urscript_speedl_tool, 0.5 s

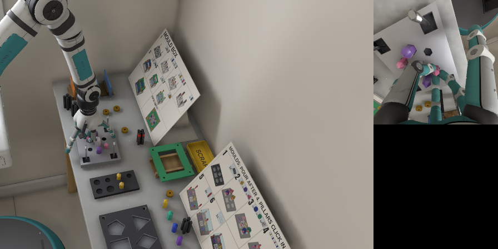R -182 1296 1106, 0 100 0, -52 0 86, 10, tips 0 -13 146, 95 -31 143, 8 11 146, -7 10 146, -90 -29 145. Base. Camera 1335, 11 72 68, 99 -15 0

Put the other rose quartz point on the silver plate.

speedl(in_tool([0.000, 0.000, 0.000, 0.00, 0.00, 0.00]), a=5)
rq_move(234)
set_thumb([0.000, -0.031, 0.017])
set_index([0.000, 0.000, 0.000])
set_middle([0.018, 0.025, 0.016])
set_ring([-0.016, 0.025, 0.017])
set_little([0.000, 0.000, 0.000])
set_base([0.000, 0.000, 0.000])
